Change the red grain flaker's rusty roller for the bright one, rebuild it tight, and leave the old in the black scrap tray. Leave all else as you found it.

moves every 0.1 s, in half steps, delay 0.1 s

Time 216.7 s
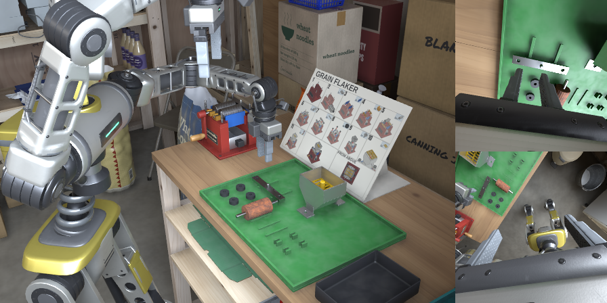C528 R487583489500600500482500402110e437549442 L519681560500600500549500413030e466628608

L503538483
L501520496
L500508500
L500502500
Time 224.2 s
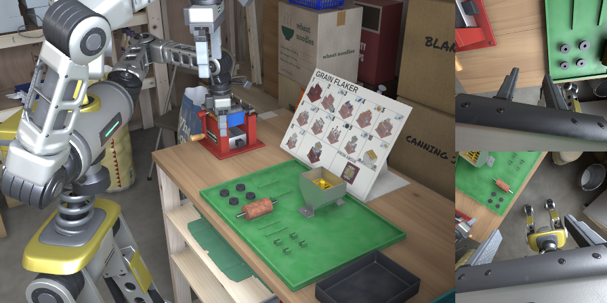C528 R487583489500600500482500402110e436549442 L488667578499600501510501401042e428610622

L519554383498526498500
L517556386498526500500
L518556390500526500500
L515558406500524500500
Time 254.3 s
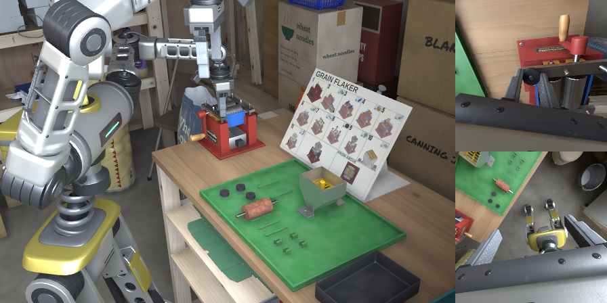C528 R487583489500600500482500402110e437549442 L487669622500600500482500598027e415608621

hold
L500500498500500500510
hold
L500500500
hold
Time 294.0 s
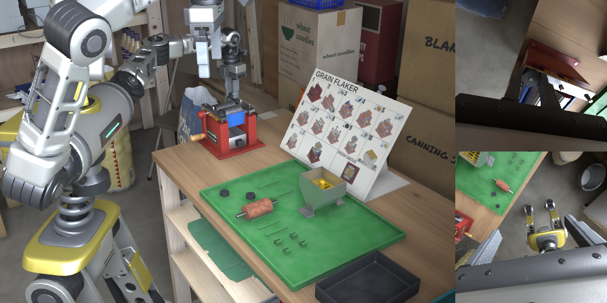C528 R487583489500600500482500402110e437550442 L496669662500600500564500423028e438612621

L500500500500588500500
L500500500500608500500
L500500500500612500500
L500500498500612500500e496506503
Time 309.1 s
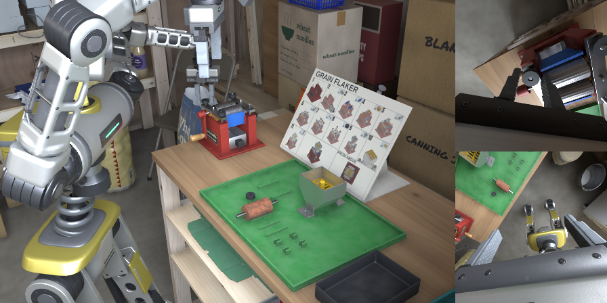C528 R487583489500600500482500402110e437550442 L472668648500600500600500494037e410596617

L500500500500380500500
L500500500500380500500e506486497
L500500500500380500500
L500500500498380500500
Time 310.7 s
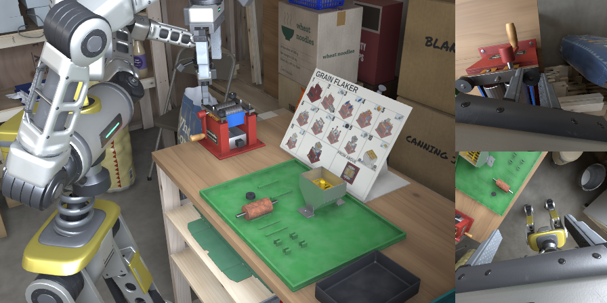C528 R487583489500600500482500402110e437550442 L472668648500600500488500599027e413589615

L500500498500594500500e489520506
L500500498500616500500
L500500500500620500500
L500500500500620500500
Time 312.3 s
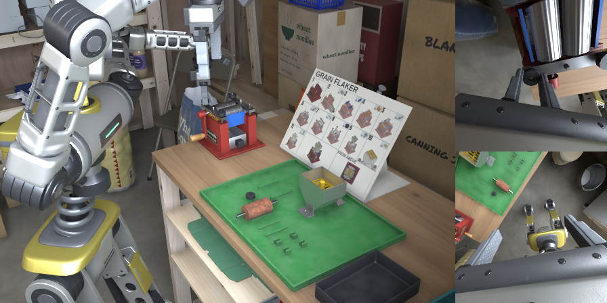C528 R487583489500600500482500402110e437550442 L472668648500600500494500400027e408600618

L502500500500620500500
L502500498500620500500
L502500498500620500500
L502500498500620500500e498514502
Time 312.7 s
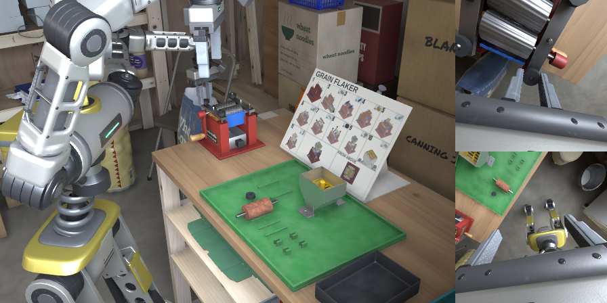C528 R487583489500600500482500402110e437550442 L472668648500600500419500441027e407602619

L502500498500620500500
L502500498498620500500
L502500498498620500500
L502500498500620500500e496512501
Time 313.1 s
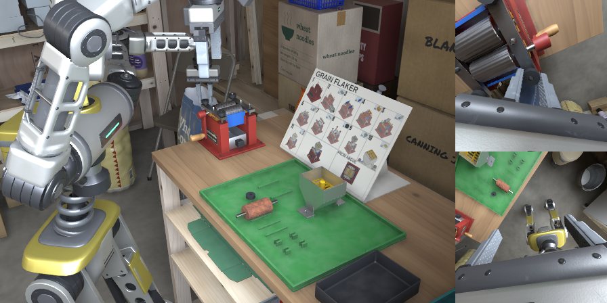C528 R487583489500600500482500402110e437550442 L472668649500600500403500525027e407604619

L502500498500612500500
L500500498498572500500
hold
L500500498500504500500
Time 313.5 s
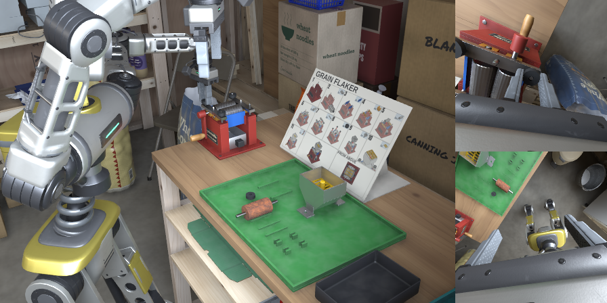C528 R487583489500600500482500402110e437550442 L472669648500600500438500578027e407606619

hold
hold
L500500498500500500510
hold
hold
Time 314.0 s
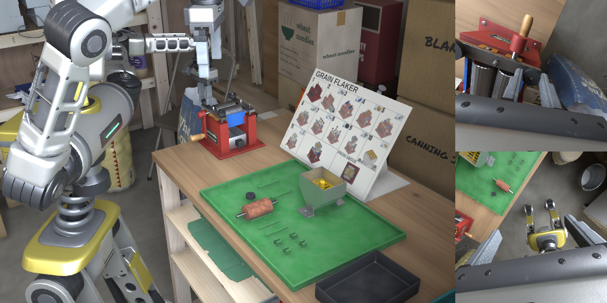C528 R487583489500600500482500402110e437550442 L472669648500600500439500579037e407606619

hold
L500500500498492500500
L500500500500450500500
L500500500500406500500
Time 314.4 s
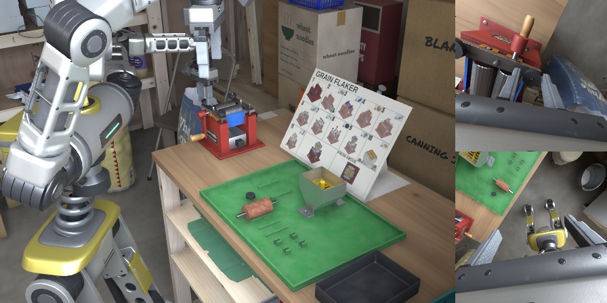C528 R487583489500600500482500402110e437550442 L472669648500600500434500575037e407606619

L500500500500384500500e500498500
L500500502500380500500
L500500500500380500500
L500500500500380500500
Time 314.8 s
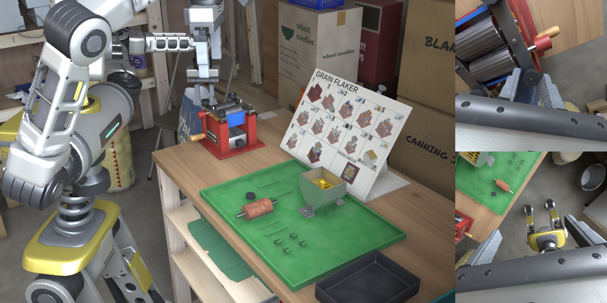C528 R487583489500600500482500402110e437550442 L472669648500600500400500501037e407605619

L500500500500380500500e502494500
L500500500500380500500
L500500500500382500500
L500500500500380500500e504492499
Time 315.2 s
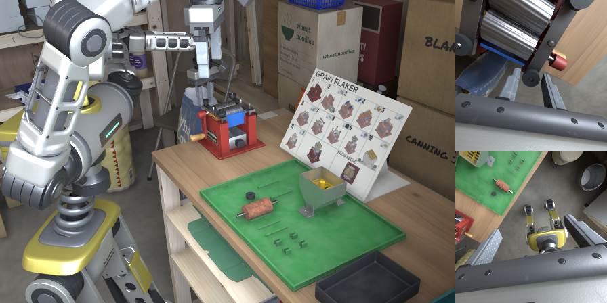C528 R487583489500600500482500402110e436550442 L472669648500600500436500423037e408603619

L500500500500380500500
L500500500500380500500
L500500500500380500500e500492498
L500500500500380500500
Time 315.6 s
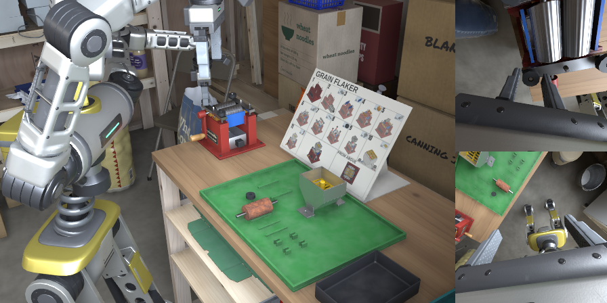C528 R487583489500600500482500402110e436550442 L472669648500600500519500402037e408600618

L500500500500380500500
L500500500500380500500e504488497
L500500500500380500500
L500500500500380500500
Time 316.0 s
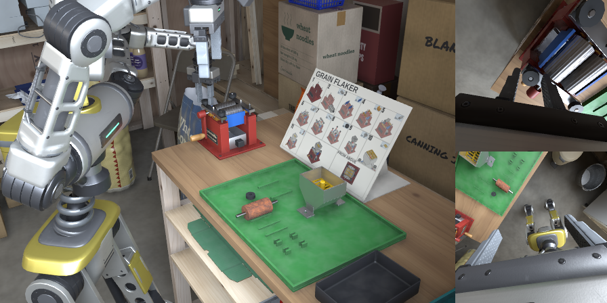C528 R487583489500600500482500402110e437550442 L472669648500600500588500452037e409598618

L500500500500380502500e508488499
L500500500500382500500
L500500500500382500500
L500500500500380500500e506488497
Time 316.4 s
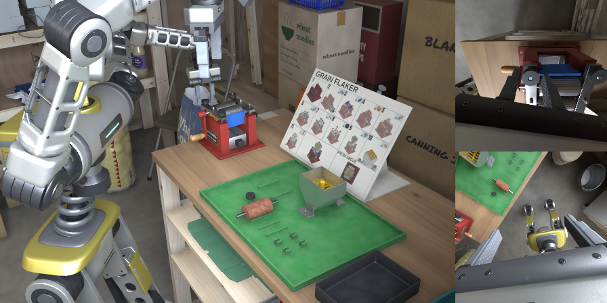C528 R487583489500600500482500402110e437550442 L472669648500600500593500537037e410595617

L500500500500380500500
L500500500500380500500
L500500500500380500500e510484496
L500500500500388500500
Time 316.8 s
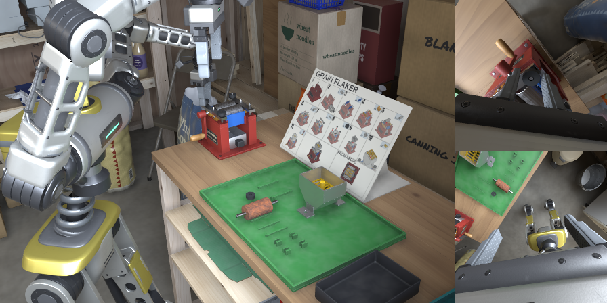C528 R487583489500600500482500402110e437550442 L472669648500600500530500595037e412591616

L500500500500428500500
hold
hold
hold
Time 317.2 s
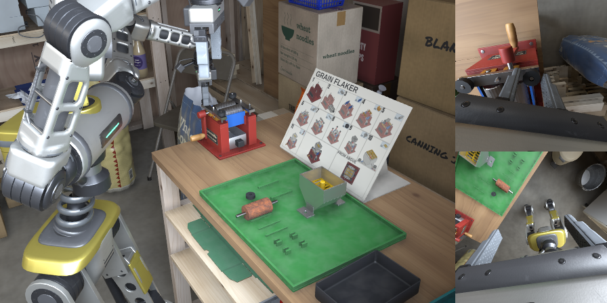C528 R487583489500600500482500402110e437550442 L472669648500600500487500599037e413589616

L500500500500500500463
hold
hold
hold
L500500498498526500500
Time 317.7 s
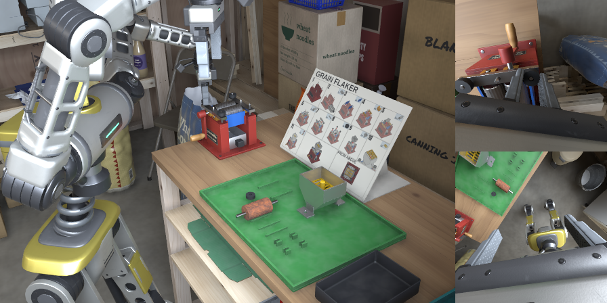C528 R487583489500600500482500402110e437550442 L472669648500600500487500599026e413589616

L500500498498574500500
L500500498500608500500e489520506
L500500500500618500500
L500500500498620500500
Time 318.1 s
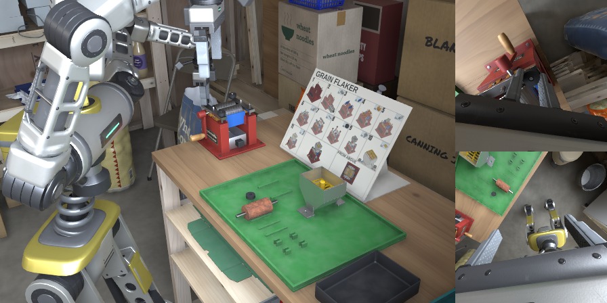C528 R487583489500600500482500402110e437550442 L472669648500600500533500595026e412591616

L500500500500620500500
L500500500500620500500e488520504
L500500500500620500500
L500500500500620500500
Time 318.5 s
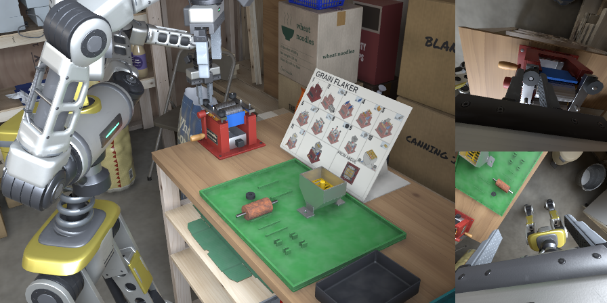C528 R487583489500600500482500402110e437550442 L472669648500600500594500535026e410595617

L502500500500620500500
L502500500498620500500e494518503
L502500500500620500500
L502500500500620500500
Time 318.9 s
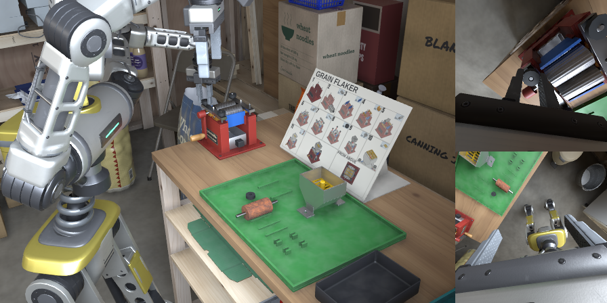C528 R487583489500600500482500402110e437550442 L472669648500600500586500450026e409598618

L502500500500620500500
L502500500500622500500e496514503
L502500500500622500500
L502500500500620500500
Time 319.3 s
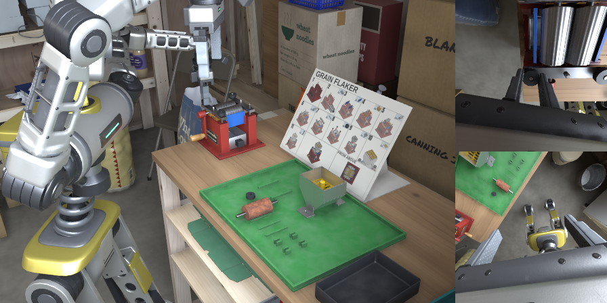C528 R487583489500600500482500402110e437550442 L472669648500600500516500401026e408600618

L502500500500620500500e498512502
L502500500500620500500
L502500498500620500500
L502500498500620500500e498512502
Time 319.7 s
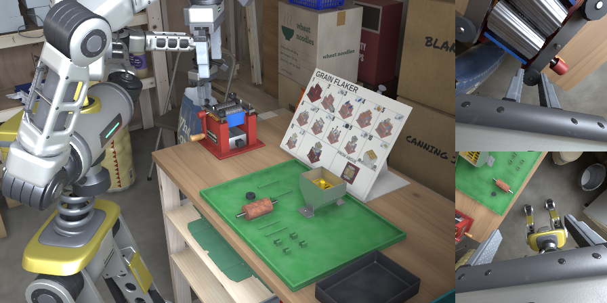C528 R487583489500600500482500402110e437550442 L472669648500600500433500425026e408603619

L502500498500620500500
L502500498500620500500
L502500498500622500500e498508500
L502500498500622500500
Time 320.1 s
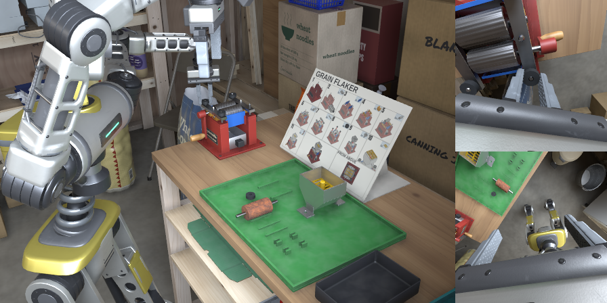C528 R487583489500600500482500402110e437550442 L472669648500600500400500504026e407604619

L502500498498620500500
L502500498498594500500
L500500498500546500500e500508502
L500500498500512500500
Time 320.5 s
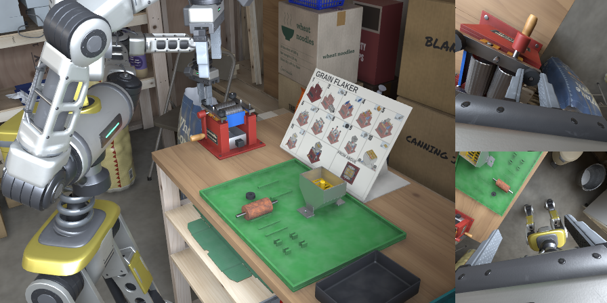C528 R487583489500600500482500402110e436550442 L472669648500600500435500576026e407605619

hold
hold
L500500498500500500511
hold
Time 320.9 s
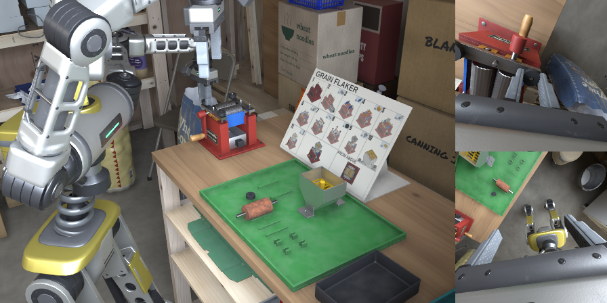C528 R487583489500600500482500402110e437550442 L472669648500600500439500579026e407606619

L500500500
hold
L500500502500474500500
L500500500500426500500
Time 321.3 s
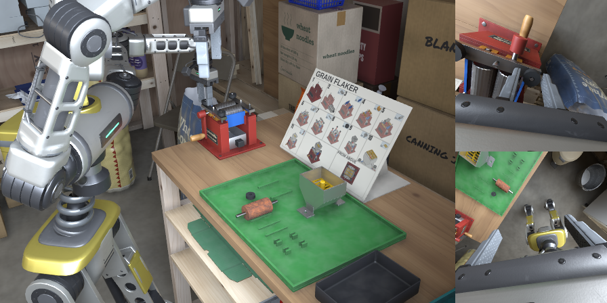C528 R487583489500600500482500402110e436550442 L472669648500600500439500579037e407606619

L500500500500392500500
L500500500500382500500e502496500
L500498500500380500500
L500500500500380498500
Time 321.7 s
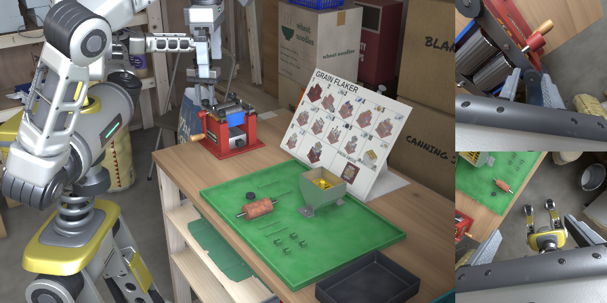C528 R487583489500600500482500402110e437550442 L472669648499600500403499523037e407605619

L500500500500380500500e502494500
L500500500500380500500
L500500500500380500500
L498500500500380500500e500492498
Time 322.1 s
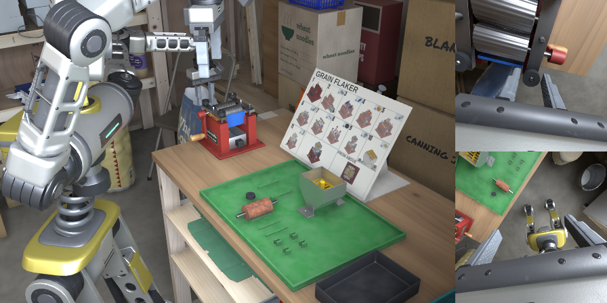C528 R487583489500600500482500402110e436550442 L472669648500600500420500440037e408603619

L500500500500380500500
L500500500500380500500
L500500500500380500500e504490499
L500500500500380500500
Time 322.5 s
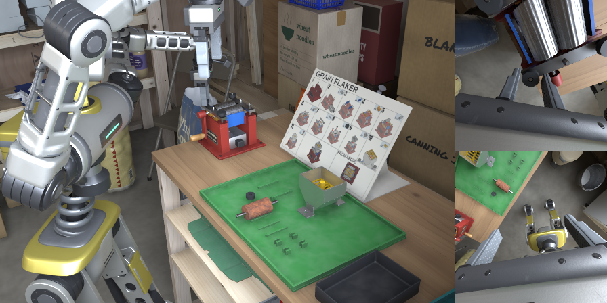C528 R487583489500600500482500402110e437550442 L472669648500600500496500400037e408601618

L500500500500380500500
L500500500500380500500e502490498
L500500500500380500500
L502500500500380500500
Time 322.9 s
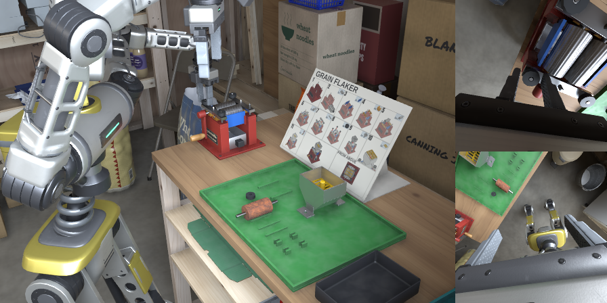C528 R487583489500600500482500402110e437550442 L472669648500600500575500434037e409598618

L500500500500380502500e506490499
L500500500500380500500
L500500500500380500500
L500500500500380500500e506486497
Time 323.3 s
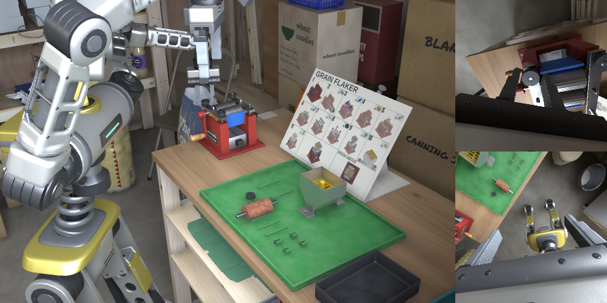C528 R487583489500600500482500402110e437550442 L472669648500600500599500516037e410596617

L500500500500380500500
L500500500500380500500
L500498500500380500500e510484496
L500500500500380500500
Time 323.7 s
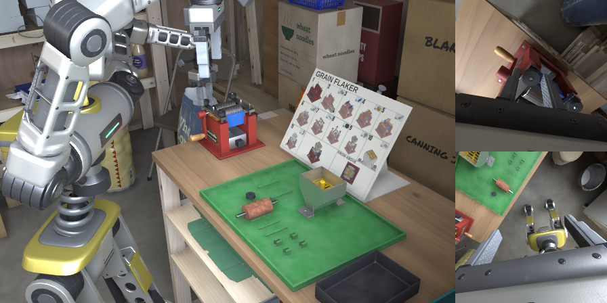C528 R487583489500600500482500402110e437550442 L472669648500600500550500587037e411592617

L500500498498408500500
L500500500500454500500
hold
hold
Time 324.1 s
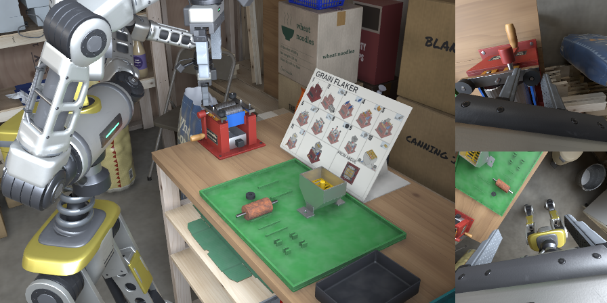C528 R487583489500600500482500402110e436550442 L472669648500600500488500599037e413589616

hold
L500500498498500500463
hold
L500500500
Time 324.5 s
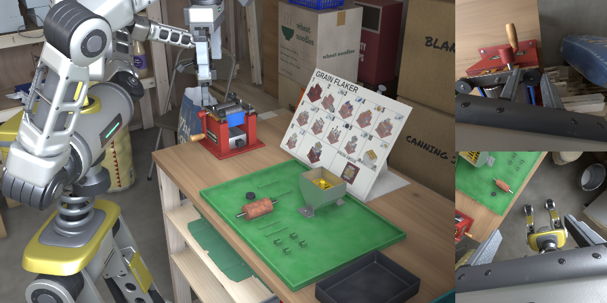C528 R487583489500600500482500402110e437550442 L472669648500600500487500599028e413589616

hold
L500500500500528500500
L500500498500574500500e490516504
L500500500500608500500
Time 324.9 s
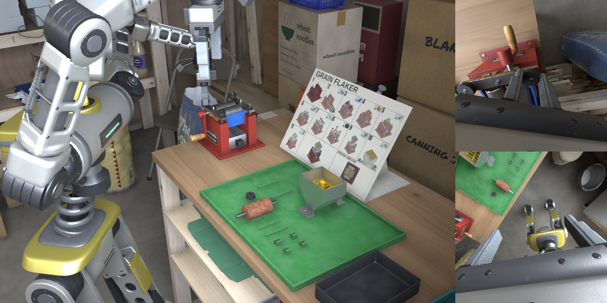C528 R487583489500600500482500402110e437550442 L472669648500600500502500600027e413590616

L500500500500618500500
L500500500500620500500
L500500500500620500500e491520506
L500500500500620498500
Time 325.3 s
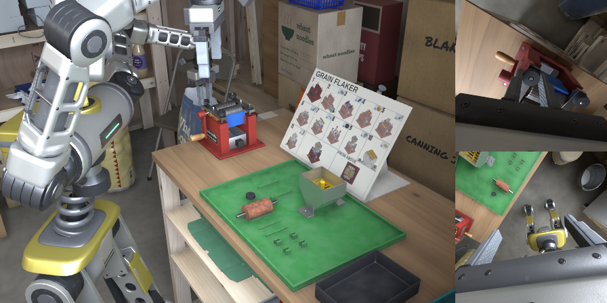C528 R487583489500600500482500402110e437550442 L472669648500600500578500563027e411593617

L500500500500620498500
L502500500500620500500
L502500500500620500500e494516503
L502500500500620498500
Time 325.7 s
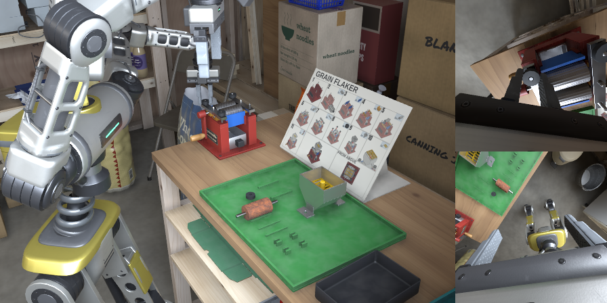C528 R487583489500600500482500402110e437550442 L472669648500600500598500480027e410596618

L502500500500620498500
L502500500500620500500e496514503
L502500500500620500500
L502500500500620498500
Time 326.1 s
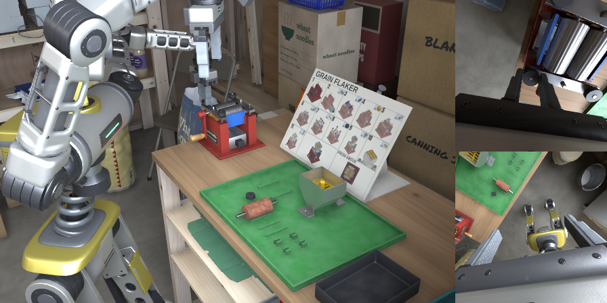C528 R487583489500600500482500402110e437550442 L472669648499600500547500412027e409599618

L502500500500622498500e496514503
L502500500500622500500
L502500500498620500500
L502500500498620500500
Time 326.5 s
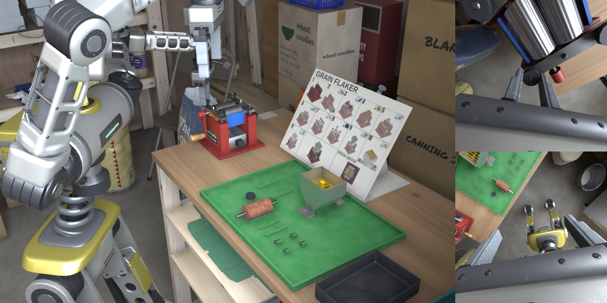C528 R487583489500600500482500402110e437550442 L472669648500600500461500408027e408602619

L502500498500620500500e498512502
L502500498498620500500
L502500498498620500500
L502500498498620500500e496512501
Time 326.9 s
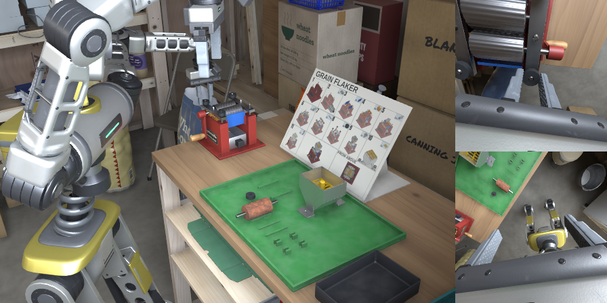C528 R487583489500600500482500402110e437550442 L472669648500600500404500472027e407604619

L502500498498620500500
L502500498498620500500
L502500498500620500500
L502500498500594500500e500510502
